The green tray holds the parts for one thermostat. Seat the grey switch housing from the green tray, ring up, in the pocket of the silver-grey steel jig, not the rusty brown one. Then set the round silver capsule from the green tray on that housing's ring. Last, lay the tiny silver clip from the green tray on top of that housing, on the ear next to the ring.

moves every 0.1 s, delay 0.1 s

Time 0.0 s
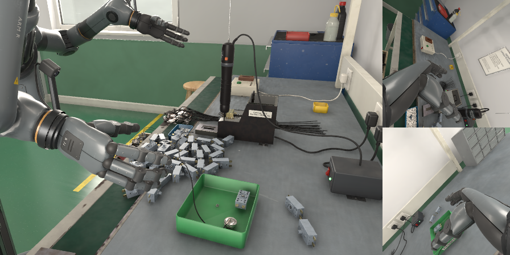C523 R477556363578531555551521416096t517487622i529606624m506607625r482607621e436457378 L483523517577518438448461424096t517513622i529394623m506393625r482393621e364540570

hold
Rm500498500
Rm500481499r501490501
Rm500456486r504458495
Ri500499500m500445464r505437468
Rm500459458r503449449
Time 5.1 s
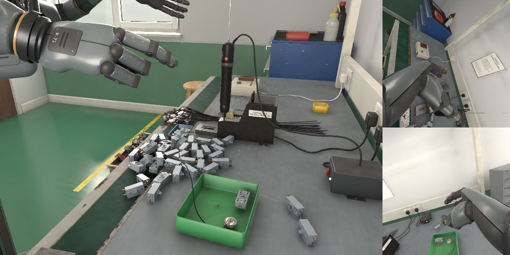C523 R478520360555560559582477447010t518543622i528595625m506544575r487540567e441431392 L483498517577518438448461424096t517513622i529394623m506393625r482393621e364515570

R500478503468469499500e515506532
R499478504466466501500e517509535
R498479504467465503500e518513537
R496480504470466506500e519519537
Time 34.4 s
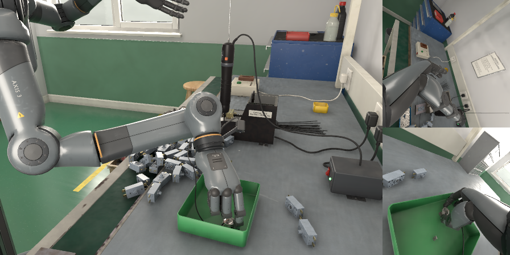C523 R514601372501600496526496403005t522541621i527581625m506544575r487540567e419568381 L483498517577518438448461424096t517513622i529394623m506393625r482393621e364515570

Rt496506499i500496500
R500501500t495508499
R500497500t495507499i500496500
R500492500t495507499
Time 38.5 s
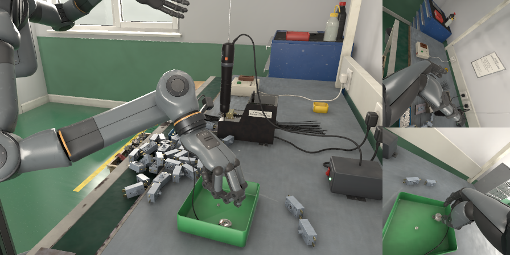C523 R510587371503600497568496427017t518542622i527586625m506566606r487540567e408565368 L483498517576518438448461424096t517513622i529394623m506393625r482393621e364515570

Rm500504503
hold
Rm500502502
Rm500502502
hold
Rm500501502
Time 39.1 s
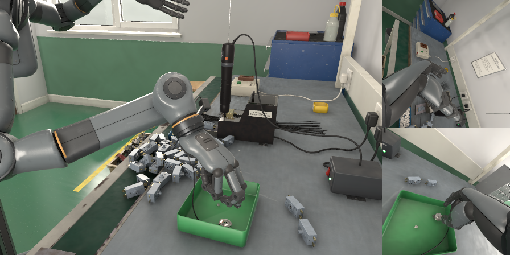C523 R509588370503600497570495428021t518542622i527586625m506572611r487540567e406564367 L483498517577518438448461424096t517513622i529394623m506393625r482393621e364515570

R500502500m500501502
R500503500m500501502
R500504500500499500500m500501502
R500505500m500501502
R500505500m500502502
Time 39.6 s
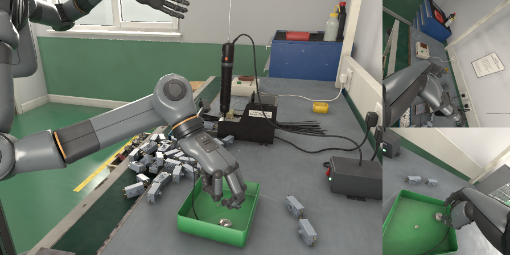C523 R510589370503600497570495429021t518542622i527586625m506573614r487540567e405564367 L483498517577518438448461424096t517513622i529394623m506393625r482393621e364515570

R500505500m500502502
R500505500m500502502
R500504500
R501504499m500502502
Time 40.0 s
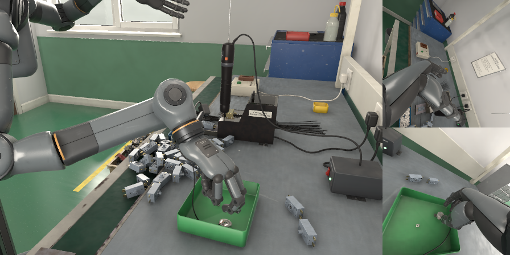C523 R510591370503600497570495429023t517542622i527586625m506576616r487540567e405564367 L483498517577518438448461424096t517513622i529394623m506393625r482393621e364515570

R501505499
R500506500m500502502
R500507500
R500507499m500502502
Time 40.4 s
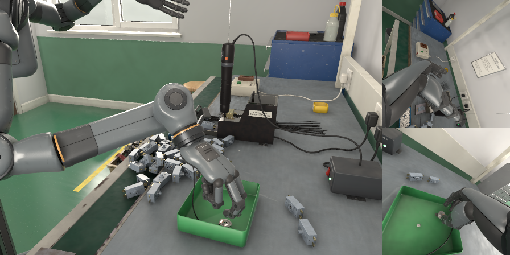C523 R510593370503600497570495429023t517542622i527586625m506578618r487540567e405565367 L483498517577518438448461424096t517513622i529394623m506393625r482393621e364515570

R501507499
R501507499m500502502
R500507500m500502501
R500507500m500502501
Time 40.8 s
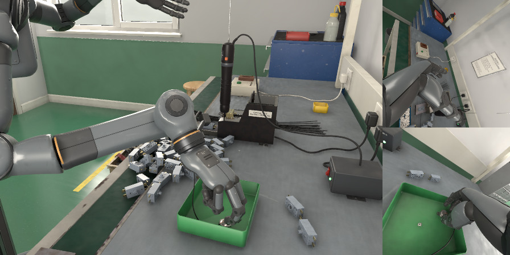C523 R510597370503600497570495429025t517542622i527586625m506580621r487540567e404565368 L483498517577518438448461424096t517513622i529394623m506393625r482393621e364515570

R500507500m500502501
R500506500
R500506500m500502501
R500505500m500502501
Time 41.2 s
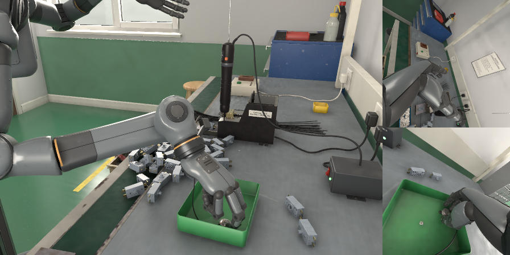C523 R510600370503600497570495429026t517542622i527586625m506582622r487540567e404565368 L483498517577518438448461424096t517513622i529394623m506393625r482393621e364515570

R499503500
Rt500502499m500501501
Rt501502499m500501501
Rm500501501
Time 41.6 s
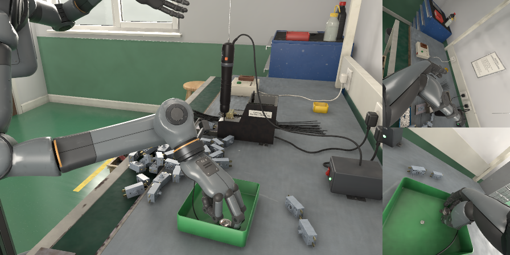C523 R510600370504600497570495429026t518543622i527586625m506585623r487540567e403565368 L483498517577518438448461424096t517513622i529394623m506393625r482393621e364515570

Rt500501499m500502501
Rt500501499m500501501
Rt500502499i499493500m500495501
Rt500501500i499494500m500496501
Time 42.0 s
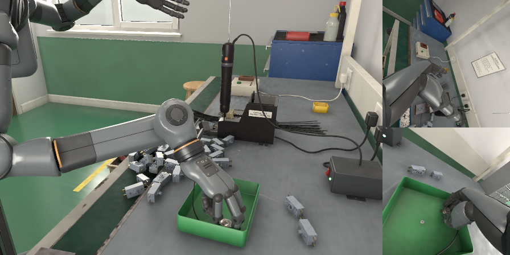C523 R510601370503600497570495429025t518545621i527586625m506586625r487540567e403565368 L483498517577518438448461424096t517513622i529394623m506393625r482393621e364515570

Ri499494500m500496501
Ri499495500m500496501
R500501500t501503499m500496501
Rt501505498m500496500
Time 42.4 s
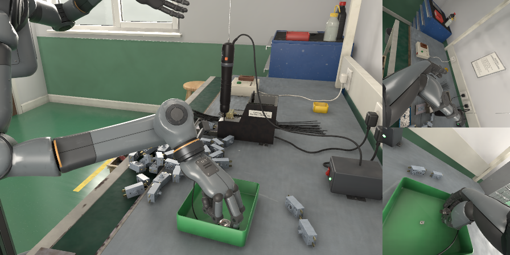C523 R510600370504600496570495429021t518544621i527580625m506582626r487540567e403565368 L483498517577518438448461424096t517513622i529394623m506393625r482393621e364515570

Rt502507497m500497500
Rt502507497
Rt502508497
hold
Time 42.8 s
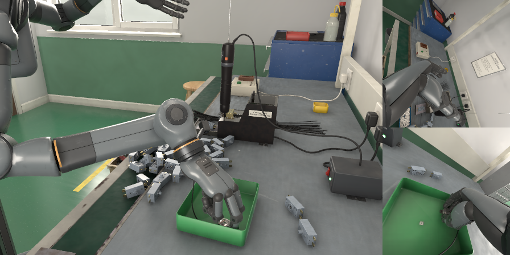C523 R510600370504600496570495429019t519545621i527580625m506581626r487540567e403565368 L483498517577518438448461424096t517513622i529394623m506393625r482393621e364515570

hold
R500498500
R500493500
R500489500t499498501e503498496
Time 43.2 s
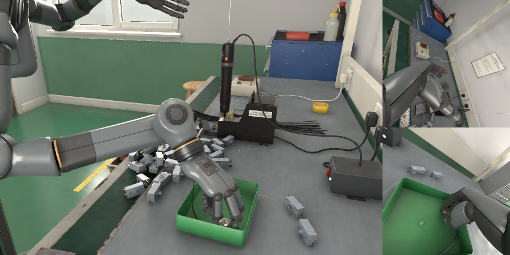C523 R510600370503600496570495429018t519546621i527580625m506582626r487540567e403565368 L483498517577518438448461424096t517513622i529394623m506393625r482393621e364515570

R500485501t498497501
R499480501t497498501
R498474502t498502499m500497500
R498472502t499505498i500499500
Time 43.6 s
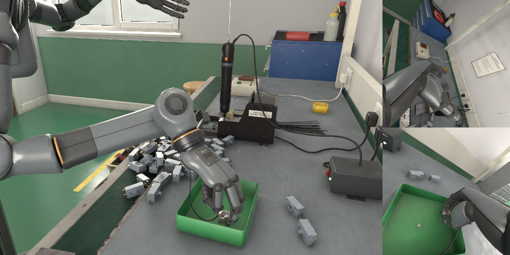C523 R510594370503600497570495429020t517542622i526578625m506580626r487540567e404565367 L483498517577518438448461424096t517513622i529394623m506393625r482393621e364515570

R498473502t501505498m500497500
R498477502
R499484501
R499492501
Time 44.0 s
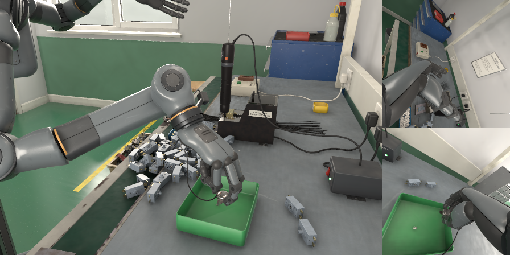C523 R509583371504600497570495429019t517543622i526578625m506580627r487540567e407564367 L483498517577518438448461424096t517513622i529394623m506393625r482393621e364515570

hold
hold
hold
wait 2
R499494501e502498497
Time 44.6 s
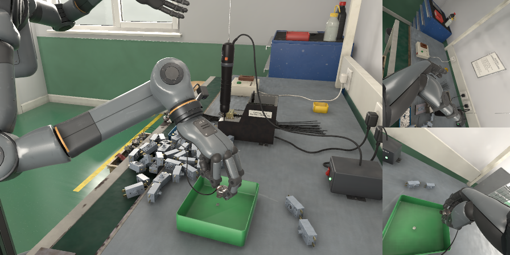C523 R509581371503600497570495429019t517543622i526578625m506580627r487540567e407564367 L483498517577518438448461424096t517513622i529394623m506393625r482393621e364515570

R497487503501500499500e502498497
R495477507501499498500
R492468510501498498500
R491464514501496497500
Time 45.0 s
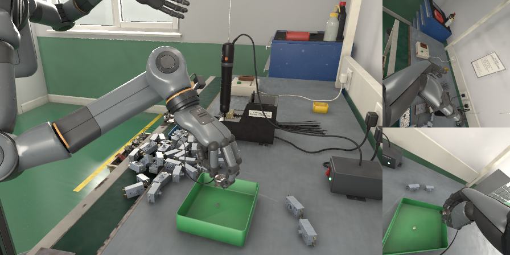C523 R507574374505600498571495430019t517543622i526578625m506580627r487540567e408564366 L483498517577518438448461424096t517513622i529394623m506393625r482393621e364515570

R491466519502493497500
R492474526501486498500
R494483533500480498500e498497494
R495493536500477498500e495496492
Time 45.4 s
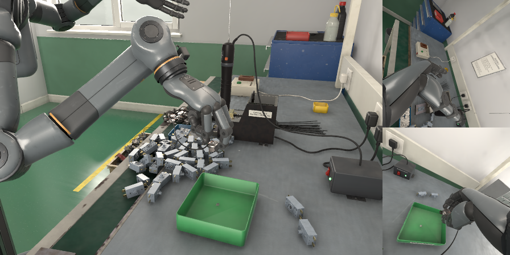C523 R503560385510599500583492445019t517543622i526578625m506580627r487540567e409563365 L483498517577518438448461424096t517513622i529394623m506393625r482393621e364515570

R496499536500476499500
R496501535500476499500
R496501535500476499500
R496501535500476499500
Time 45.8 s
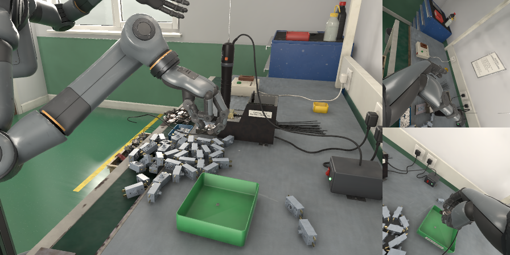C523 R502560401511599503597490478019t517543622i526578625m506580627r487540567e407562363 L483498517577518438448461424096t517513622i529394623m506393625r482393621e364515570

R497501535500476499500
R497501536500476499500
R497501536500476499500
R497501536501476499500
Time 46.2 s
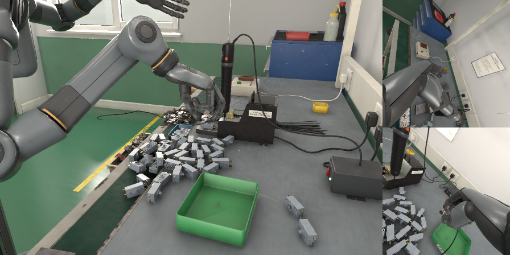C523 R500561416511599506598489514019t517543622i526578625m506580627r487540567e410561361 L483498517577518438448461424096t517513622i529394623m506393625r482393621e364515570

R497501535501476499500
R497501536500476499500
R497501537500476499500
R497502542500477499500
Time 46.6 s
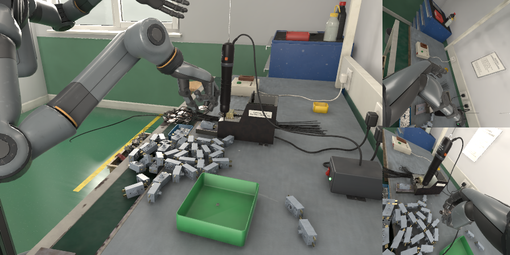C523 R499561430509599509589488544019t517543622i526578625m506580627r487540567e414560361 L483498517577518438448461424096t517513622i529394623m506393625r482393621e364515570

R498504546499479499500
R498506550499483499500
R498508551499487499500
R499509550499489498500
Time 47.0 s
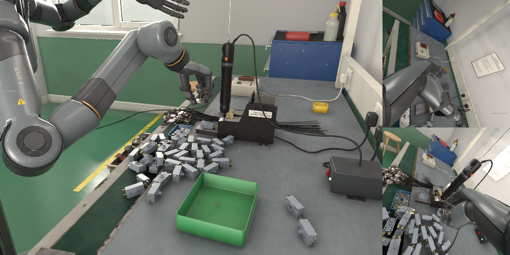C523 R498564453508599510571488569019t517543622i526578625m506580627r487540567e429559367 L483498517577518438448461424096t517513622i529394623m506393625r482393621e364515570

R499509550500490498500
R501511548500491499500
R503513544499492499500
R507517536500493499500
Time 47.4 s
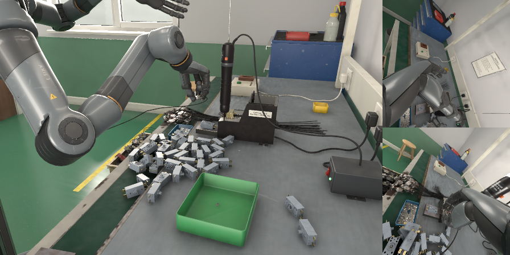C523 R499568471508599509562488578019t517543622i526578625m506580627r487540567e436559376 L483498517577518438448461424096t517513622i529394623m506393625r482393621e364515570

R510520527500496499500
R513522521501497500500
R515522517501498500500
R512519513
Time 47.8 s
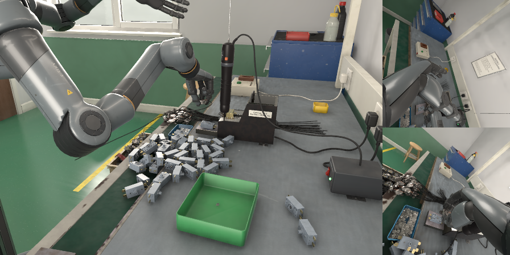C523 R503577483508599510556487582019t517543622i526578625m506580627r487540567e441559385 L483498517577518438448461424096t517513622i529394623m506393625r482393621e364515570

R508513508
R504506504
hold
hold
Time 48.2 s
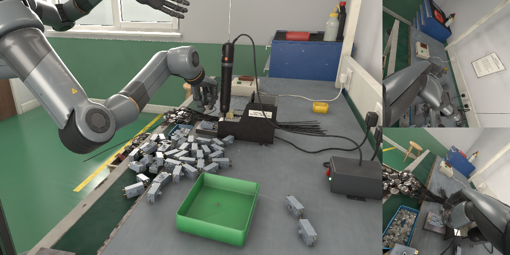C523 R506581486508599510556487582019t517543622i526578625m506580627r487540567e443559389 L483498517577518438448461424096t517513622i529394623m506393625r482393621e364515570

hold
hold
hold
hold
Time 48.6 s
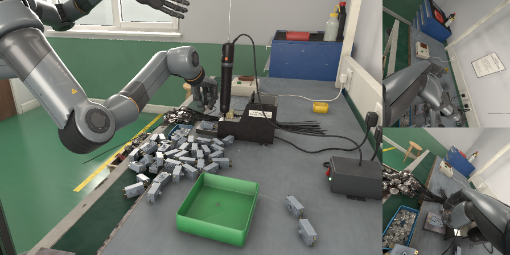C523 R507581486509599510556487582019t517543622i526578625m506580627r487540567e442559388 L483498517577518438448461424096t517513622i529394623m506393625r482393621e364515570

hold
hold
hold
hold
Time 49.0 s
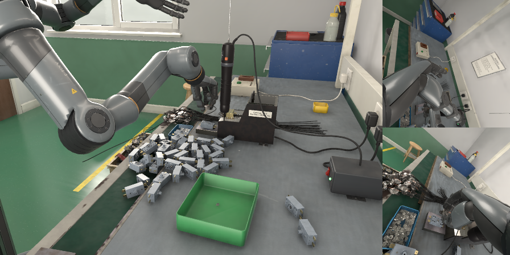C523 R506581486509599510556487582019t517543622i526578625m506580627r487540567e442559388 L483498517577518438448461424096t517513622i529394623m506393625r482393621e364515570

hold
hold
hold
hold
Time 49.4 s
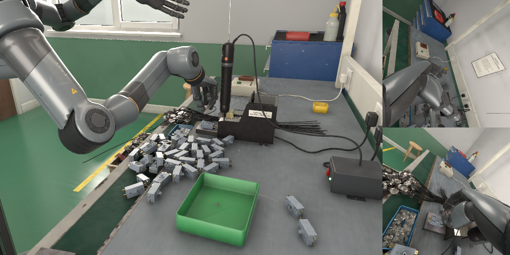C523 R506581486509599510556487582019t517543622i526578625m506580627r487540567e442559388 L483498517577518438448461424096t517513622i529394623m506393625r482393621e364515570

R495503499500499500500
R489507499
R483512499
R479515499
R480517499
